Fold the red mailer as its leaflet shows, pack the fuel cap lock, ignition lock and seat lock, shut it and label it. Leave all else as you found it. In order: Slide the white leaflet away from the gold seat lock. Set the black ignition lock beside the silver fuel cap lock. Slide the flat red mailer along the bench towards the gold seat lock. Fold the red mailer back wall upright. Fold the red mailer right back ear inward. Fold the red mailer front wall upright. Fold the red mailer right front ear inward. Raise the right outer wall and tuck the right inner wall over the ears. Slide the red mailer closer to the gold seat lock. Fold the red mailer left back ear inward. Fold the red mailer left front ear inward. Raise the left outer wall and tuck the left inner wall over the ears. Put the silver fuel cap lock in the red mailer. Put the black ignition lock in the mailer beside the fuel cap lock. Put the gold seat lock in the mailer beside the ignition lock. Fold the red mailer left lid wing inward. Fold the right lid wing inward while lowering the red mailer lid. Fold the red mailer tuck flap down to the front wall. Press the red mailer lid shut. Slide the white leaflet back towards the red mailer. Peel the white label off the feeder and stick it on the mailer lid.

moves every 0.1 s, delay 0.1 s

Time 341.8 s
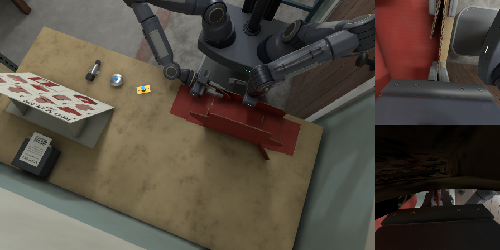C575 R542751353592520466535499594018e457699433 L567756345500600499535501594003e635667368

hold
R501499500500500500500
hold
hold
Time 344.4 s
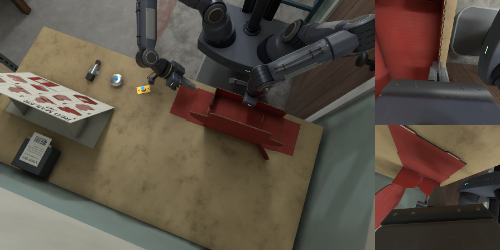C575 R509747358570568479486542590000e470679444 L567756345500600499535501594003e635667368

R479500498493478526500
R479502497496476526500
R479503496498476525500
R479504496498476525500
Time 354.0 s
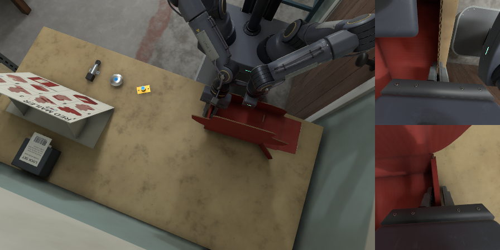C575 R525758331475586456406490534024e499670411 L567756345500600499534501594003e635667368

hold
R500512497498503503500
hold
hold
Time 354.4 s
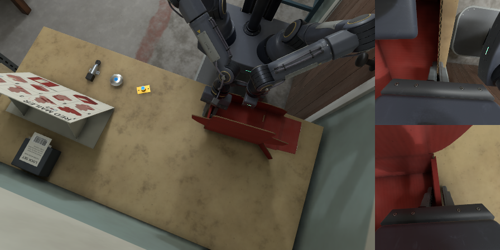C575 R525759331474586457407489534024e499670410 L567756345500600499534501594003e635667368

hold
R501508496497501501504
R502504496497500499500 L500503502501502500531
R502495498497499497500
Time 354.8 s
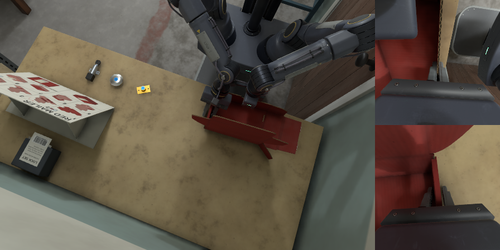C575 R526758331475586456406490533024e499670411 L567756345500600499534501594003e635667368

R502485502498498496500
R503473508498498495500
R505465514500498494500
R503461516509498494500
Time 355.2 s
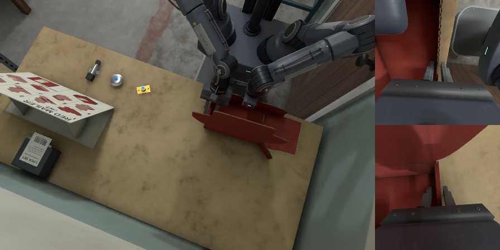C575 R527751332483587454405498531028e497668417 L567756345500600500535500594024e635667368

R502459517517497494508e493500507 L501498501
R503468516519490496500e492504498 L501489501501499500500
R504477515516482499500e493505495 L501476500500498500500
R505486514513476501500 L502460499500496500500
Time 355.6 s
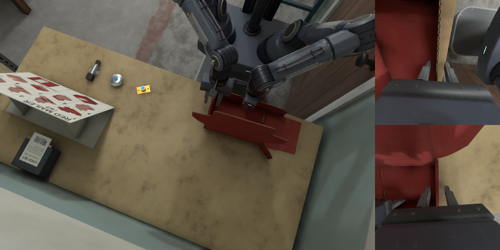C575 R529735340494597475401498516036e493667422 L567752345500600500534500594034e636666370

R505494512509473502500 L504451498501493501508
R505498510507473502500 L513455494504484504500
R505499510507473502500 L522463489506475506500
R506499510507472502500 L528472485508469508500
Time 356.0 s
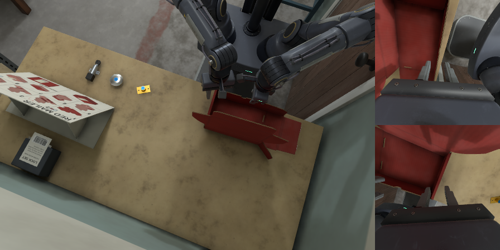C575 R530733344499599485402496481036e492669420 L570735343496600503517498598041e640664376

R506499510507472502500 L530479484509468508500
R506498509506473502500 L530483485509468508500
R507499509506472501500e495509488 L529483485509468509500
R512500508506472501500 L529482486508468509500
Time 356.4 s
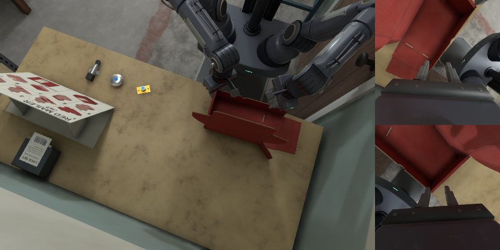C575 R533732347501600494418497443036e491671417 L583726336480597511472484594042e647661386

R518501506504473502500 L528483485509468508500
R528503503502474501500 L522483485511468505500
R535506500501475501500 L514483485513468502500
R537511498500476500500 L510483485514469501500
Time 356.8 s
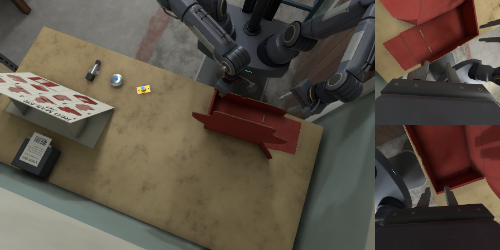C575 R542733349500600500447500415036e491674410 L593718329465593511434467568042e650660392

R535515498500479500500 L510484486514470502500
R523523499500487500500e506513480 L508488490511477501500
R512531500500494500500e500513485 L505491493507484500500
R504535500e497511489 L501495497503492500500
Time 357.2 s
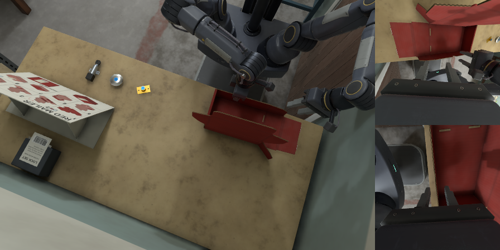C575 R555742348500600500470500405036e496678400 L597712324459590513415457531042e650661389

R502532500e497509491
R501526501
R500518501500500500464
R500508501 L500499501500500500500
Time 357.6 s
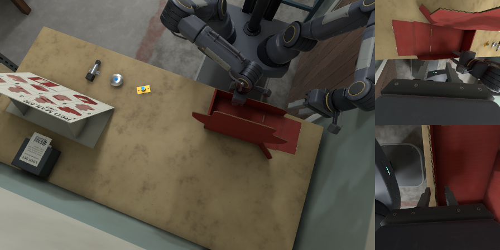C575 R555754348500600501470500404036e496682396 L597712323458590513414456526042e650661389

hold
R500499501
hold
hold
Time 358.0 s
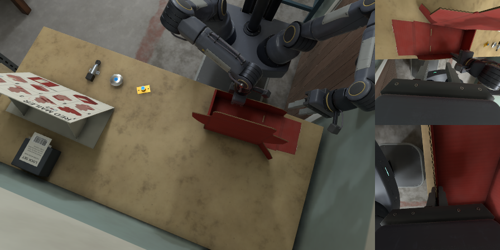C575 R556756348500600500471500404003e496683396 L597712323458590513414456526042e650661389

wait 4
R499499502
hold
hold
R499500501
hold
B500499500
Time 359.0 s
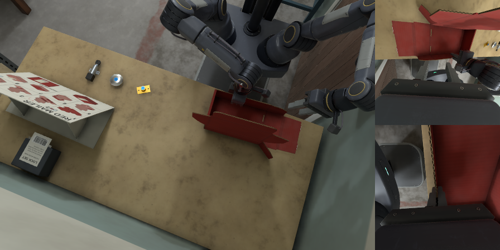C575 R555756348500600500471500404003e495683396 L597712323458590513414456526042e650661389

B500492500
B500479500
B500464500
B500452500
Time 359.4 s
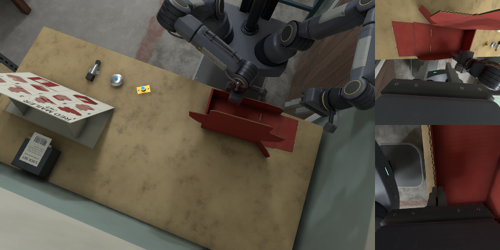C575 R550756350499600500471500404003e492683397 L593712325458590513414456526042e647661390

B500444500
B500440500
B499440500
B499445500
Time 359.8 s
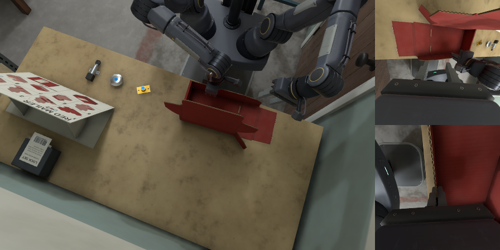C575 R527756359499600500471500404003e470683406 L569711334458590513414456526042e626661398

B500453500
B500464500
B500479500
hold
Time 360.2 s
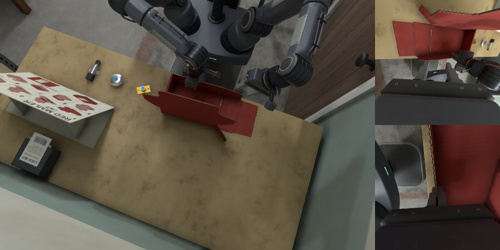C575 R510756366499600500471500404003e452683413 L552711341458590513414456526042e607661406

hold
hold
hold
hold
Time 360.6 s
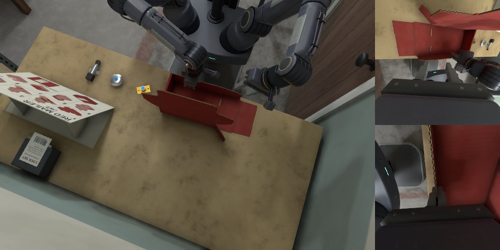C575 R510756366499600500471500404003e450683414 L552712341458590513414456526042e605661407

R500501501 L502501497503496502500
R500503501 L504504492508491504500
L508508485513484506500
L510511479518478508500
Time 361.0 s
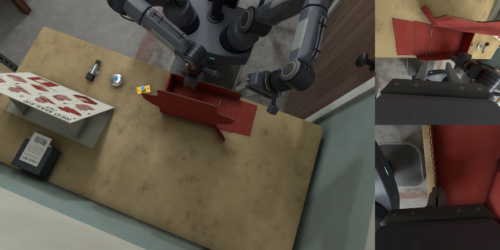C575 R510756366499600500471500404003e450683414 L553713338453587516414451515042e605662405

L509512474521476509500
L505512471522476509500
L500514464524477508500
L494515459525479507500
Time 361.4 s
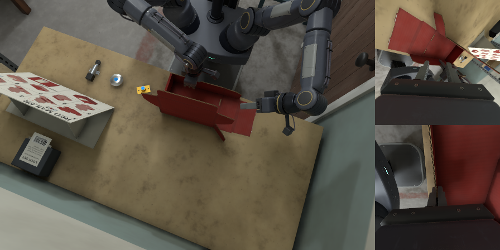C575 R510756366499600500471500404003e450683414 L557718326436574522424443468042e606667393

L490517455526480506500
L488517454527480505500
L486517455527481505500
L484520457527481506500
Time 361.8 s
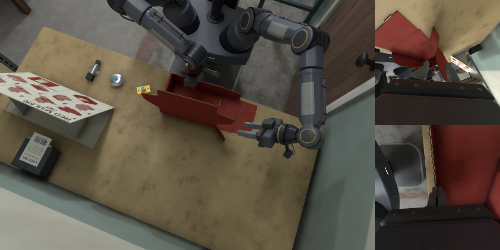C575 R510756366499600500471500404003e450683414 L553726307423558527443459429042e603683371

L479528467527484508500
L476534481525488510500
L473538492522491511500
L474537500518493511500
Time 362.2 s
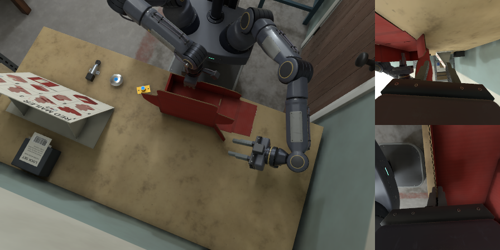C575 R510756366499600500471500404003e450683414 L544739294412537529464486408042e599705356

L479530503514495509500
L486519502509497506500
L493508501504498502500
hold
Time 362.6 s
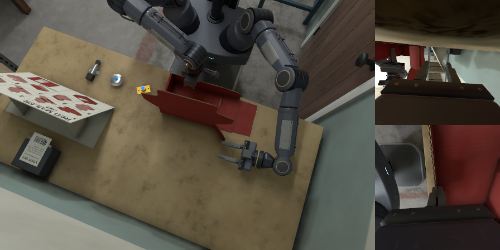C575 R510756366499600500471500404003e450683414 L536750294407521529470500404042e599714352

L500499501500500500500
hold
L500499501
hold
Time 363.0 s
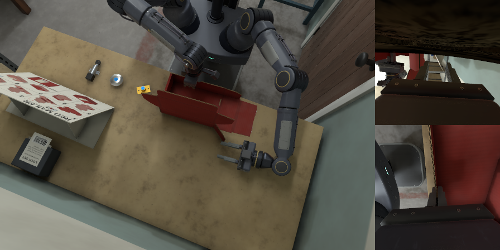C575 R510756366499600500471500404003e450683414 L536750294406521529471500404042e599715352

hold
L501499508499500500524
L502500516
L503500525
L503500530
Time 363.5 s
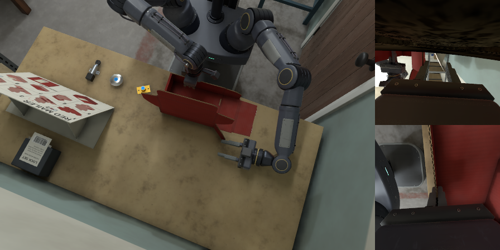C575 R510756366499600500471500404003e450683414 L537751299406521528471499404042e603709355

L503500532
L498500532
L492500530
L488500527
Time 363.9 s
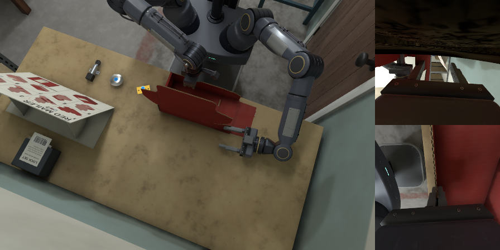C575 R510756366500600501470500405003e450683414 L538751311406521528471499404066e608699362

L485499522
L481499520
L478499515
L477499512
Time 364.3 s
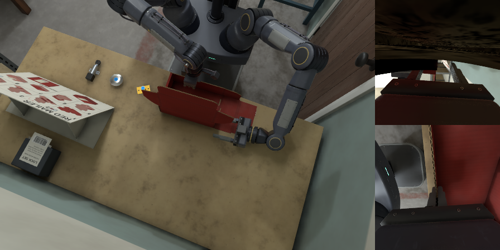C575 R510756366500600501470500405003e450683414 L532751319406521528471500404066e608695364

L481499508
L485499506500500500493
L491499504
hold
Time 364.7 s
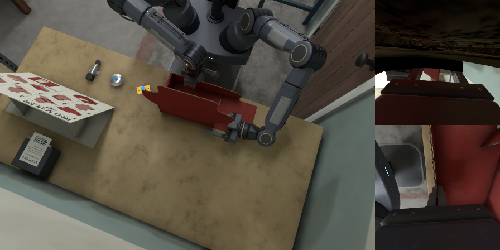C575 R510756366500600501470500405003e450683414 L524751323406521529471499404066e605693364

hold
hold
L500500500500500500493
hold
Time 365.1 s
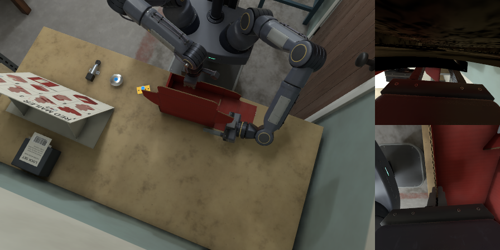C575 R510756366500600501470500405003e450683414 L523751323406521529471500404059e605693364

L500500500500499500493
hold
L500499501500500499493
hold
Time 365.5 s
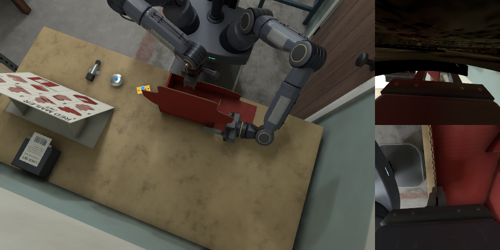C575 R510756366500600501470500405003e450683414 L523751323406520528471500404046e605693364

L500499501500500500493
hold
L499499500500500500493
hold
